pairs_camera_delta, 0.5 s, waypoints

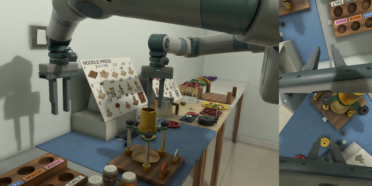R 63 51 980, -5 98 21, -99 -3 -12, 32. L -283 59 825, -5 97 22, -56 16 -81, 38. Base. Camera 449, 5 -97 -22

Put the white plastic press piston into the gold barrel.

R: position x=+31 y=+42 z=+193 rotation rx=+0.8 ry=-4.4 rz=-1.0 | L: position x=+0 y=+0 z=+1 | base forward=+0 left=+0 turn_left=+0.0
